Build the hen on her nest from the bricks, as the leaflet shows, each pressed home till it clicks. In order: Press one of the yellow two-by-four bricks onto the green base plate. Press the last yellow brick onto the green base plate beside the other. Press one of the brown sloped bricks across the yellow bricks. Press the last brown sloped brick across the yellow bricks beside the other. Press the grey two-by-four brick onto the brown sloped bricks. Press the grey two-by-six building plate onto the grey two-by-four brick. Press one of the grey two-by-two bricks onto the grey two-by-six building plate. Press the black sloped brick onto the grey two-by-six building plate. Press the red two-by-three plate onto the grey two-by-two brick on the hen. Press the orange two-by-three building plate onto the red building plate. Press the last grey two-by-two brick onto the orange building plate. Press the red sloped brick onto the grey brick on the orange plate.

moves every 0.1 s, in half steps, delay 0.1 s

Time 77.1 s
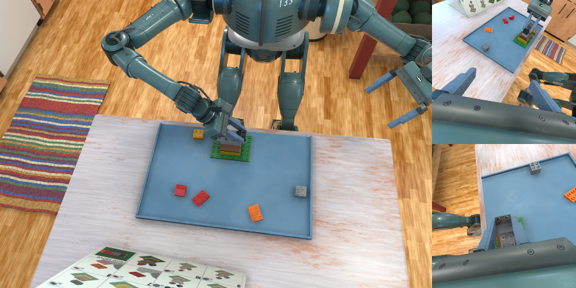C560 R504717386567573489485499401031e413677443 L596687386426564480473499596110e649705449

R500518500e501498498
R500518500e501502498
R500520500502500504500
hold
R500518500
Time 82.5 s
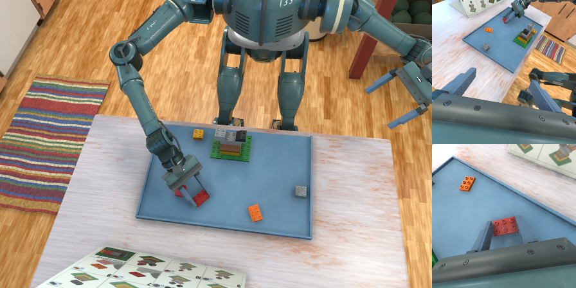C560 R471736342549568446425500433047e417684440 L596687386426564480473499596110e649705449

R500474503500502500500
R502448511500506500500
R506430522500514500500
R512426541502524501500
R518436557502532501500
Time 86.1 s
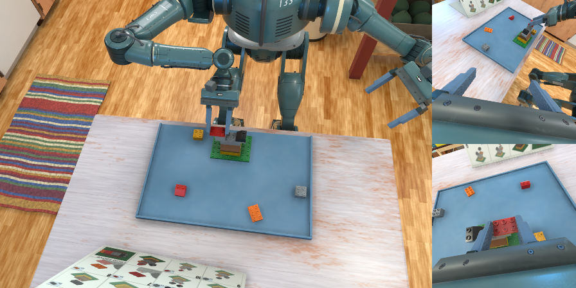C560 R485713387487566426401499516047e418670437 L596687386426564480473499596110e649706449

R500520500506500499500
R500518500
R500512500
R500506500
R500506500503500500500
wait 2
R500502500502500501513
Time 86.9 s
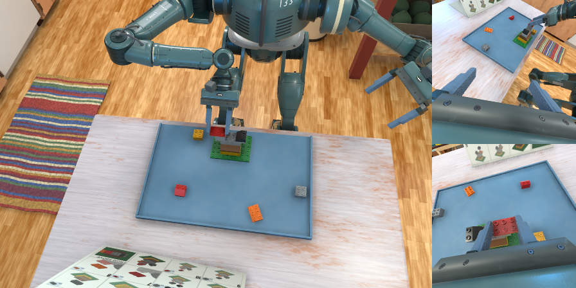C560 R485713387488567427401499516047e418670437 L596687386426564480473499596110e649706449

R500500500502500501517
hold
hold
hold
R500498500
R501490498
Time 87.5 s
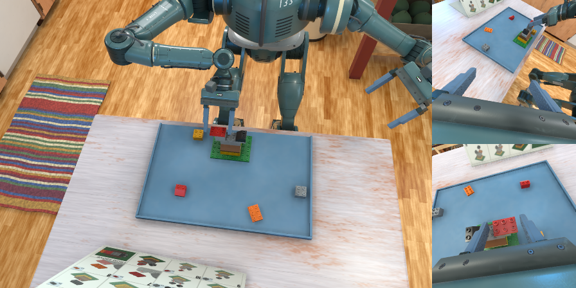C560 R485713387487568427401499516064e418670437 L596687386426564480473499596110e649706449

R501478496
R509462481500496500500
R517456460500492500484
R529480437498486499500
R537510418498482499500e525504479
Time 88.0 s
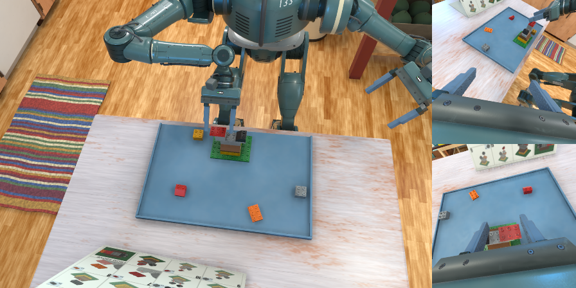C560 R488706381490568427401499512058e420666435 L596687386426564480473499596110e649706449

R540528411500480500500e528512476
R542534409500480500500e534514473
R542538409498480499500
R543536410498480499500
R542536412498480499500
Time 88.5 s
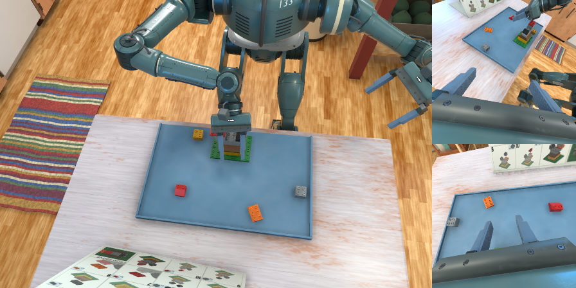C560 R498713358503567426400499495048e429671428 L596687386426564480473499596110e649706449

R543536410498480499500
R540536411498482499500
R539536412498482499500e559518474
R536536420500482500500
R532532432500484500500
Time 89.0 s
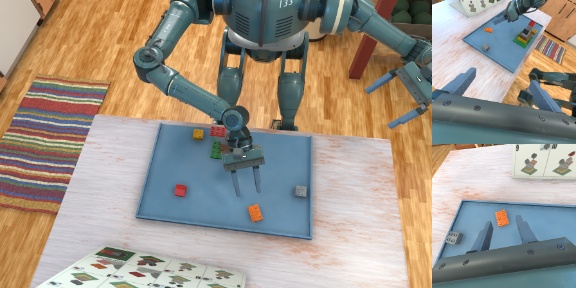C560 R508722334515567427402500479048e444676421 L596687386426564480473499596110e649706449

R521530458498490499500
R510526483
R501518496
hold
hold
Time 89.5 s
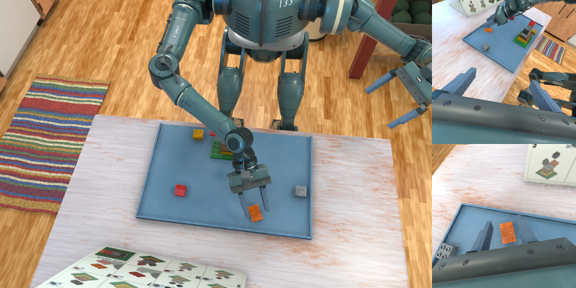C560 R512728327520567428404500473048e449679419 L596687386426564480473499596110e649706449

hold
R499508502
R500516503
R502528501
R500534500
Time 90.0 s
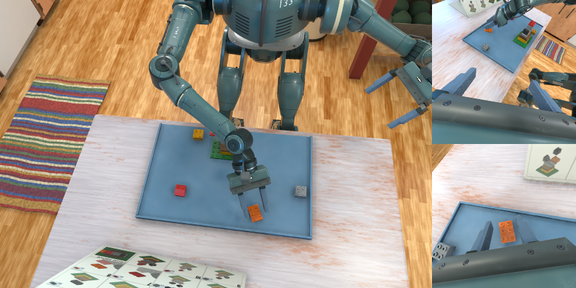C560 R512731327520567428404500473048e450681420 L596687386426564480473499596110e649706449

R500530500
R502522501
R502510501
R500504500502500501460
R498500499503500500460
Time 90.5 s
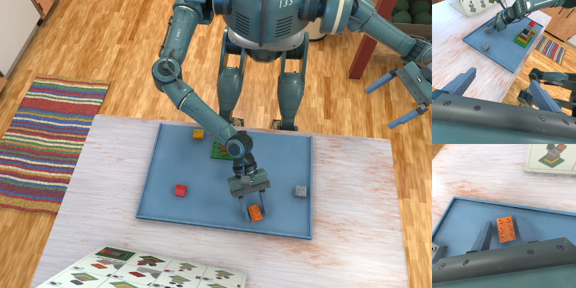C560 R512736327520567428404500473045e451684420 L596687386426564480473499596110e649706449

R498500499500500500460
R500500500500500500464
hold
hold
R500498500
R499488502
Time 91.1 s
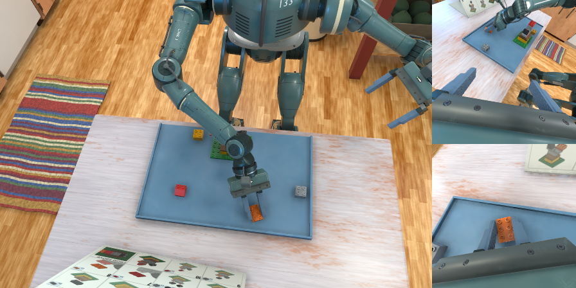C560 R512736327520567429404500473031e451684420 L596687386426564480473499596110e649706449

R498470503500498500500
R493444512500492500500
R488424526500484500500e453452510
R478422551500472500500e425450525
R470434575500460500500e402456543
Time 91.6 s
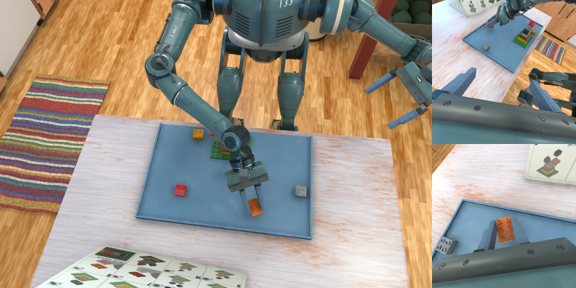C560 R510723331525567430406500465031e441675422 L596687386426564480473499596110e649705449

R464452593501450498500
R463466602501444498500
R461472605501442498500
R459476607500442500500
R459474607500442500500
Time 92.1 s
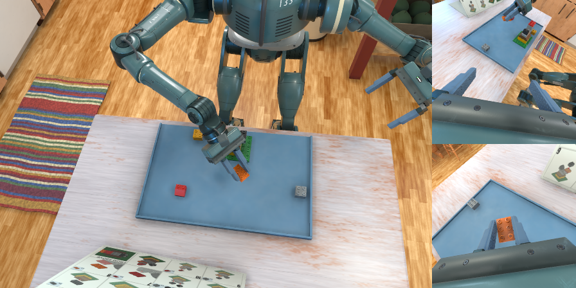C560 R501712356553567449431500428031e416671439 L596687386426564480473499596110e649706449

R461474605501442498500
R460476602501444498500
R465480596501446498500
R469490579500454500500
R477502562500464500500
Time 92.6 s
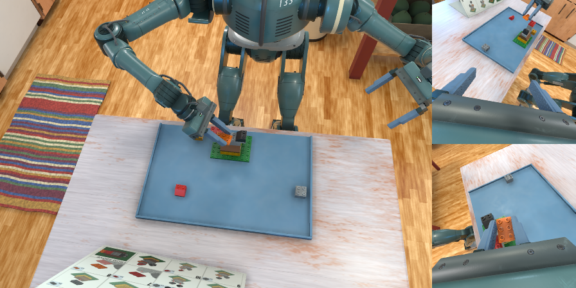C560 R491706382571567479472499404031e405675453 L596687386426564480473499596110e649706449

R487516535502480501500
R496522512
R499518502
R500508500
hold
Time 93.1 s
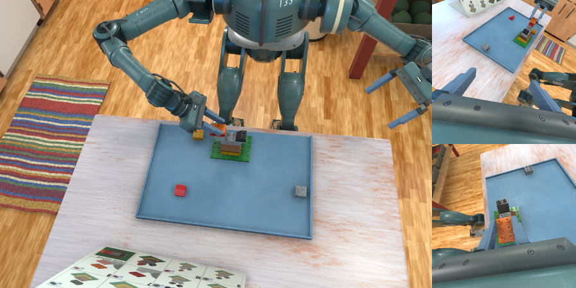C560 R489709388573567488484500401031e404677455 L596688386426564480473499596110e649705449

hold
R500504500
R500506500500502500500
R500508500
R500506500
R500506500
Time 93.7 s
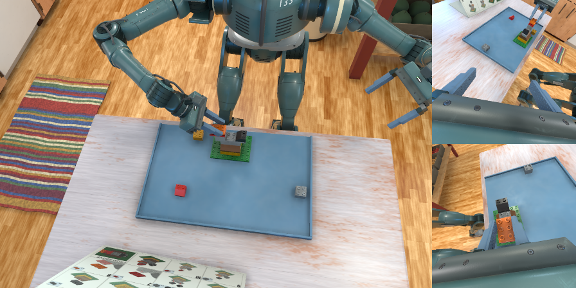C560 R489710388573567488483500401031e404678455 L596687386426564480473499596110e649705449

hold
R500504500
hold
R500502500
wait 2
R500506500
R500510500501500498500
R500516500502500501500
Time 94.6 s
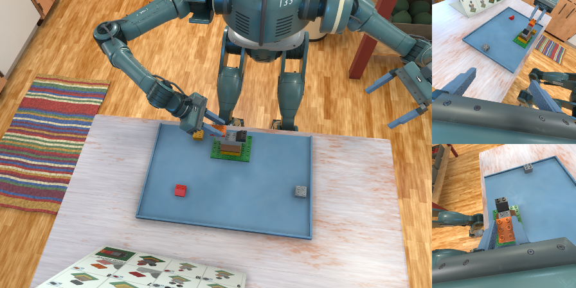C560 R489711388573567487483499401031e404678455 L596687386426564480473499596110e649705449

R500522500
R500526500502500504500
R500522500500500503500
hold
R500522500502500501500
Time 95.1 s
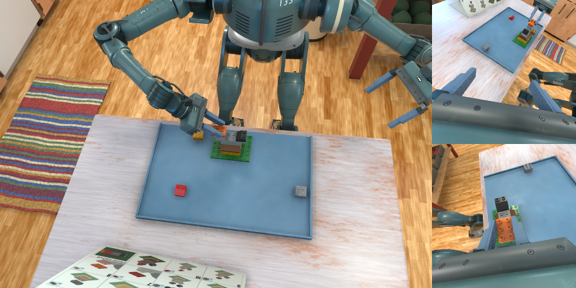C560 R489712388573567487483499401031e404679455 L596687386426564480473499596110e649706449

hold
R500520500503500502500
R500512500
R500506500503500502500
R500504500
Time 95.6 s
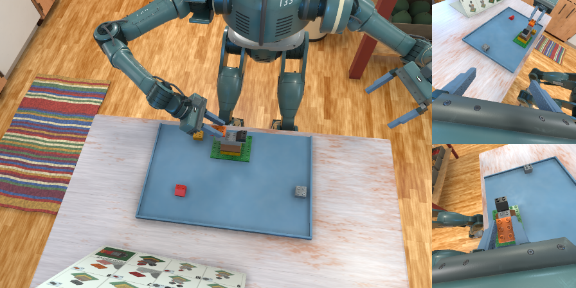C560 R489712388574566487483499401031e404679455 L596688386426564480473499596110e649706449

hold
hold
R500502500502500501513
R500500500502500501517
R501496498
Re501492498
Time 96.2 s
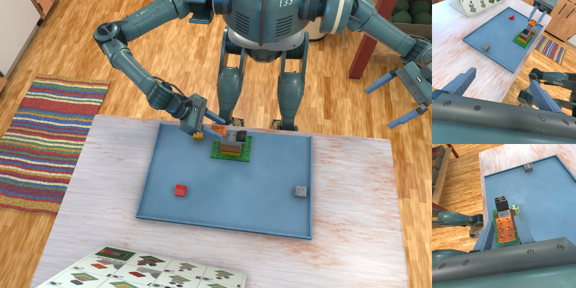C560 R489712388573567488483500401048e404679455 L596687386426564480473499596110e649705449

hold
R500498500
R500490500
R505474496
R522462484
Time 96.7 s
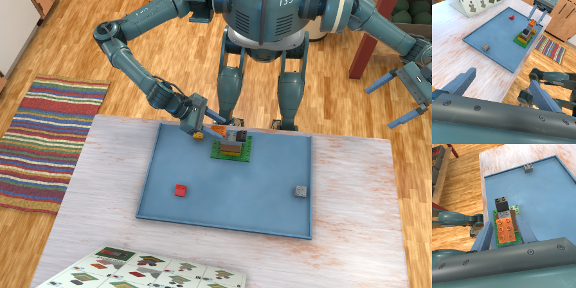C560 R489710388573567488483500401048e404677454 L596687386426564480473499596110e648705449

R544458467
R565482451499500502500
R580512442
R588532438e571504423
R588534438500502503500
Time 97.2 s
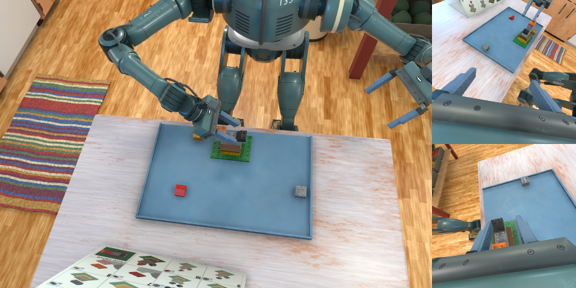C560 R503706377573568488484500401048e417676438 L596687386426564480473499596110e648705449

R588534438
R589536436
R587536435
R586534436
R586536436499502502500
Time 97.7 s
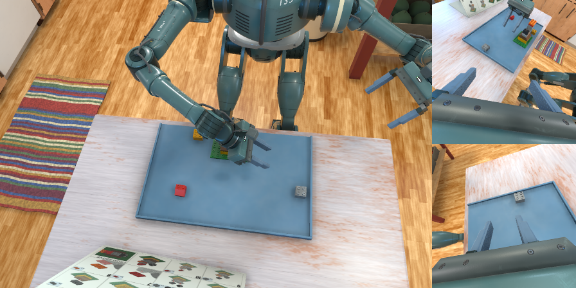C560 R526715360572568488483500401048e441679423 L596687386426564480473499596110e648705449

R586536436
R581534440
R570532447499500502500
R545530466
R522528484
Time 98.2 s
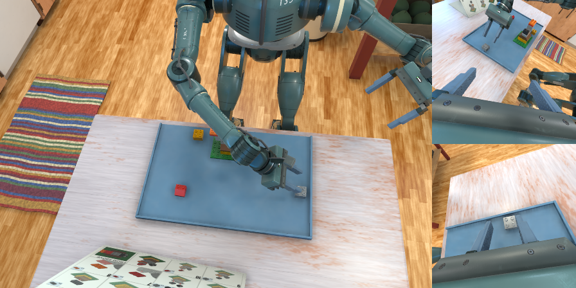C560 R547723346571569488483500401048e471682417 L596687386426564480473499596110e648705449

R502520494
hold
R498502499
hold
hold
R500506500
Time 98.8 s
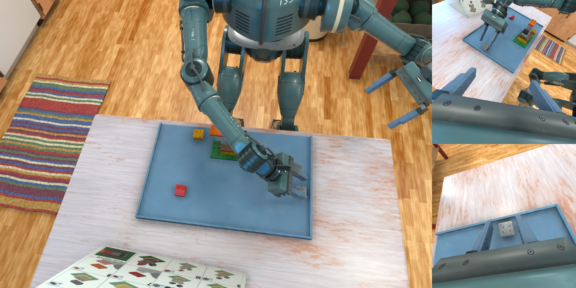C560 R548727345571569488483500401048e473683417 L596687386426564480473499596110e648705449

R500516500
R500528500499502502500
R500536500
R500532500
R500522500
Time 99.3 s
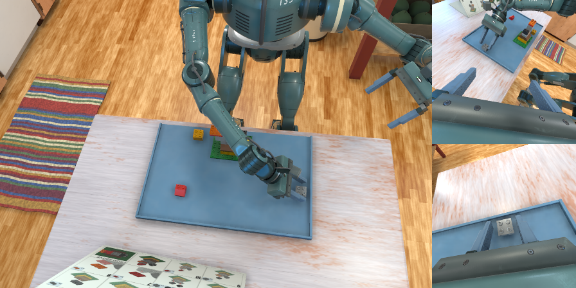C560 R548734345570570487482499402048e474686418 L596687386426564480473499596110e648705449

R500510500
R500504500500500500460
R500500500500500500460
R502498501500500500460
R500498500500500500463
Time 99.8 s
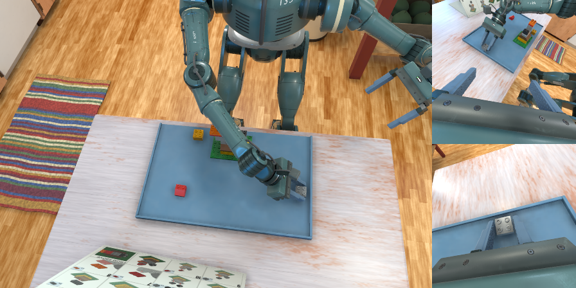C560 R548735345570570487482499402031e474687418 L596687386426564480473499596110e648705449

hold
hold
hold
R500490500
R497474500500502500500
R487452508500510500500
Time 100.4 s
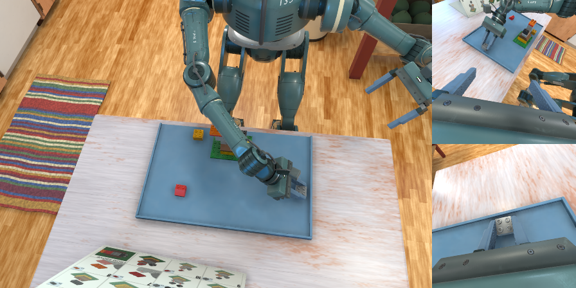C560 R548732345570570486481499402030e473686418 L596688386426564480473499596110e648705449

R474438516500518500500
R458444527500528500500
R448458537500536500500
R442470542501542498500
R439474547503546500500
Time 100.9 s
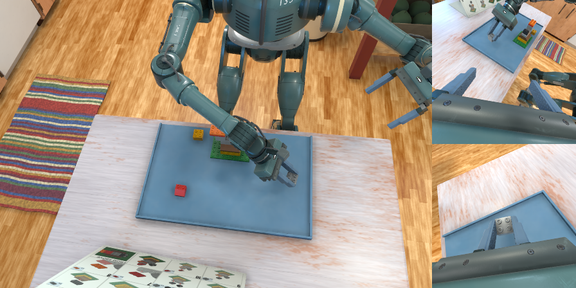C560 R537720351564570467456498410030e447674420 L596687386426564480473499596110e648705449

R436476550503548500500e422424532
R432476552503550500500e431454534
R430476553503552500500e437476536
R429472550501554498500e445484534
R426472550500556500500
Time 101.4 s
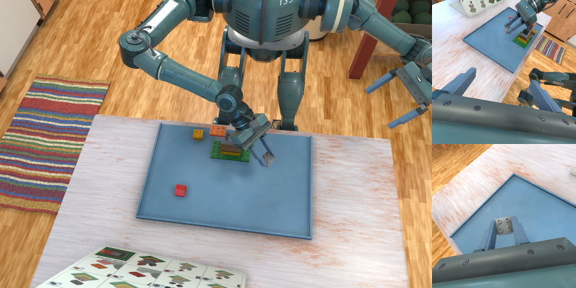C560 R519713365544569443421499438030e429663429 L596688386426564480473499596110e648705449

R426470550500558500500
R423472551500558500500
R425472549500558500500
R426474547502556501500e488480513
R429474547502554501500e492472511
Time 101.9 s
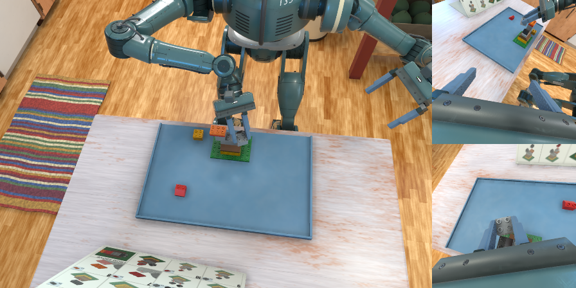C560 R500706378512569428401500483030e421660435 L596687386426564480473499596110e648705449

R433478545502550501500
R446492537502542501500
R460504528502532501500
R478516516502518501500
R491522506
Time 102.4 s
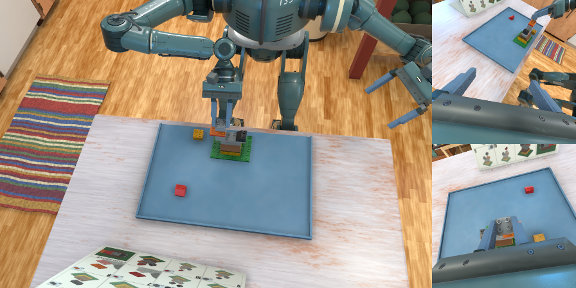C560 R487704386489569428401500515030e420657437 L596687386426564480473499596110e648705449

R499516502502502501500
hold
hold
hold
R501504498
R500508497499500502500
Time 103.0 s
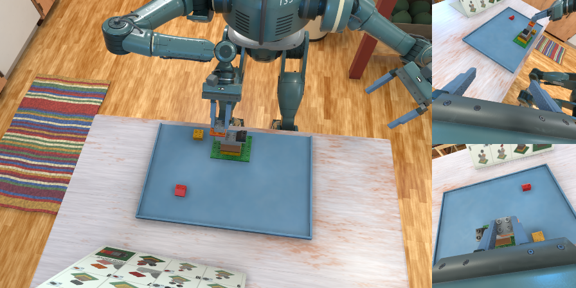C560 R487706386488569429401500516030e420659436 L596687386426564480473499596110e648705449

R500510497
R500508500
R500506500
R500504500
R500504500
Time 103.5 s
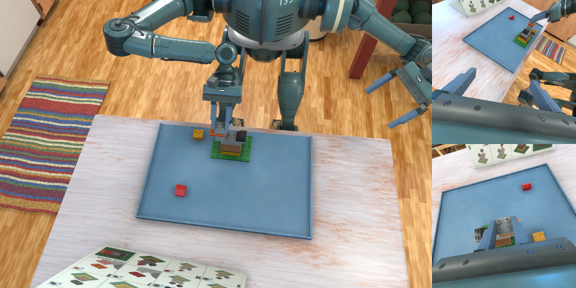C560 R487708386488569428401499516030e420660435 L596687386426564480473499596110e648705449

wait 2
R500506500
R500510500501500498500
R500514500504500498500
R500518500
R500516500
R500518500504500501500
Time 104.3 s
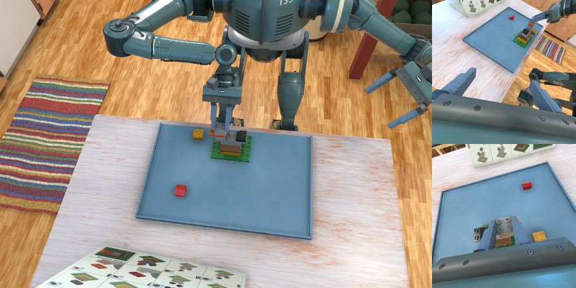C560 R487709386488569429401500516030e420661436 L596687386426564480473499596110e648705449

R500518500503500502500
hold
R500516500502500501500
R500516500501500498500
R500510500
R500504500
hold
R500504500502500501500
hold
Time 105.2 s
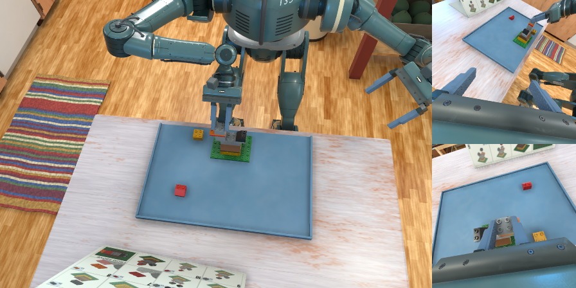C560 R487709386488569428401500516030e420661435 L596687386426564480473499596110e648705449

hold
R500500500501500498514
R500498500501500498518
hold
hold
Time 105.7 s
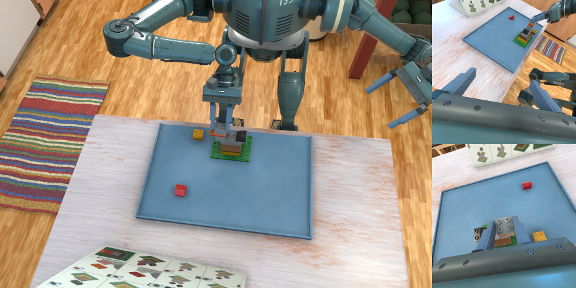C560 R487709386488569429401500516044e420661436 L596687386426564480473499596110e648705449

hold
R500498500
R500488497
R496476495e498480506
R484460481
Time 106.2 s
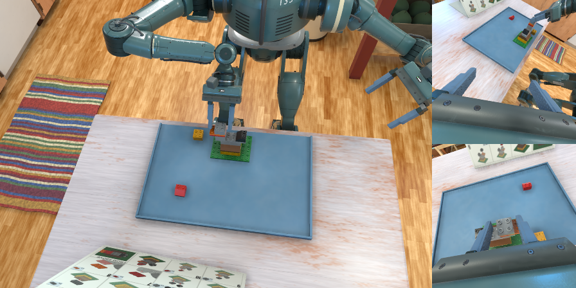C560 R487706386488569429401500516048e420659436 L596687386426564480473499596110e648705449

R468456462
R450476439499502502500
R438504425
R433524419e475520521
R431526418498502499500e480518517
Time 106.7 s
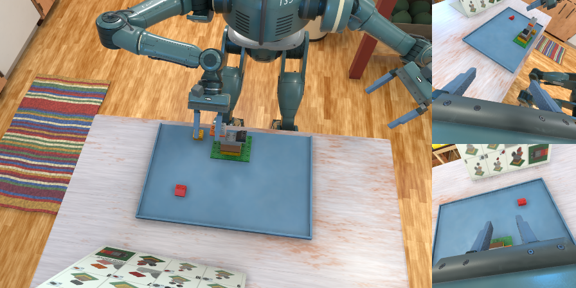C560 R474703370487569429402499517048e414659442 L596687386426564480473499596110e648705449

R433528419e487516511
R433534419497502500500
R438546425
R446562436498502499500
R461576455
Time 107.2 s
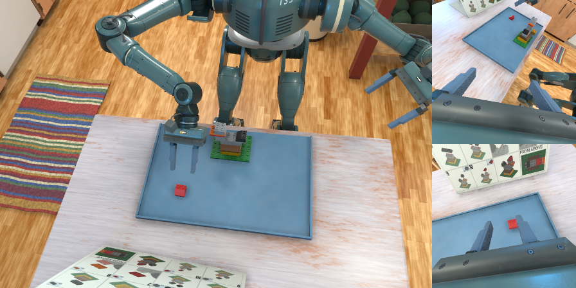C560 R457713350486568428402500519048e413665442 L596687386426564480473499596110e648705449

R478578472
R492564487e507524490
R498540496e508514493
R500518500
hold
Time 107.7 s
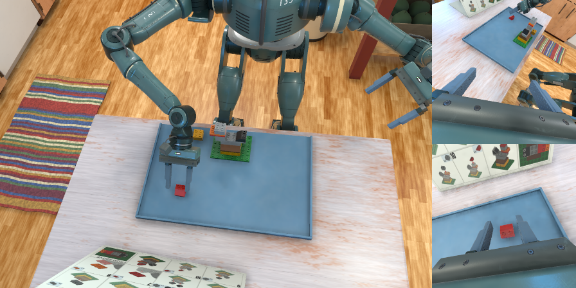C560 R454727347486568428402500519048e414671441 L596687386426564480473499596110e648705450

R502502501
hold
hold
R500506500
R500514500
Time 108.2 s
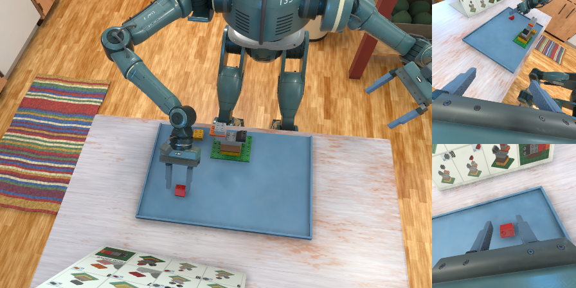C560 R454727347486568428402500519048e414672441 L596687386426564480473499596110e648705450

R500528500499500502500
R500536500
R502532501
R500522500
hold
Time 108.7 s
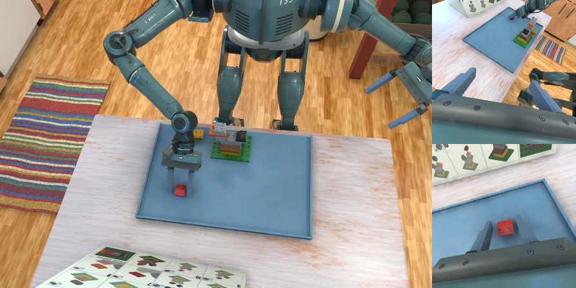C560 R454734347485568428402500519048e415676440 L596687386426564480473499596110e648705450

R500504500500500500460
R503500500500500500460
R502500501500500500460
R500500500500500500465
hold
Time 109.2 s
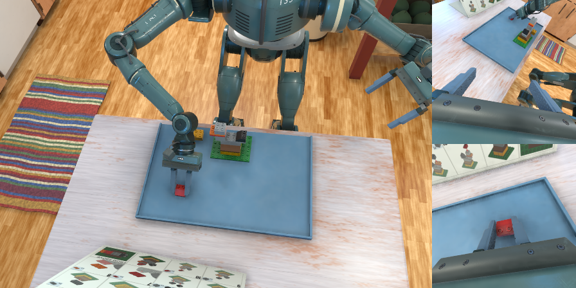C560 R454735347485568428402500519031e415676440 L596687386426564480473499596110e648705450

hold
R500498500
R500488500
R502472501500498500500
R507446508500490500500e487468511
R514424515500482500500e477456521
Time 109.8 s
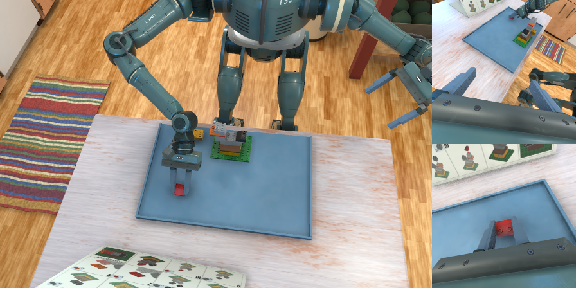C560 R455731347486568428402500518031e414673441 L596688386426564480473499596110e648705450

R525418530500466500500e468452536 Le502500501
R537422542501452498500
R541438549501444498500
R544452552501442498500
R544466552500442500500
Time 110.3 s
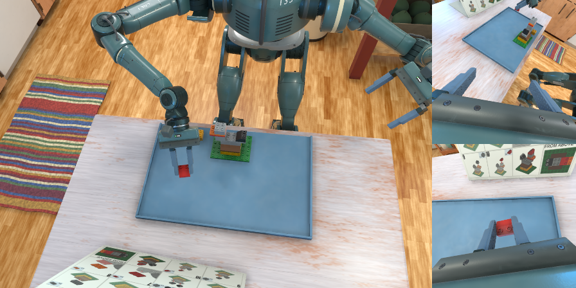C560 R463712356514568428402500481031e405663453 L596687386426564480473499596110e648705450

R543468549500442500500
R543468549502442501500
R543466549502442501500
R544468552501442498500
R544468552501442498500
